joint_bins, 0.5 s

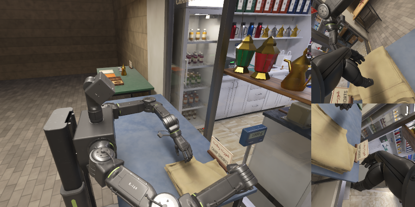R joints 79 56 -66 69 112 -66 -71, 629 -329 200, 33 3 -94, 30 95 13, 55, tips 12 5 105, 18 73 105, 3 73 105, -11 73 102, -23 74 92. L joints 90 15 -85 102 73 -56 17, 465 -131 191, 13 -5 -99, -30 95 -9, 54, tips 12 -6 104, 18 -73 105, 3 -73 105, -11 -73 102, -24 -75 91. Torso joints 675. Base. Camera 153 -750 835, 23 87 -43, 97 -26 0

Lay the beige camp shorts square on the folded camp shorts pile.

119 157 131 159 133 140 161 181 128 128 128 128 129 128 128 129 128 128 129 128 128 129 128 121 189 133 165 133 139 128 180 128 129 128 128 127 128 128 127 128 128 127 128 128 127 128 128 128 128 128
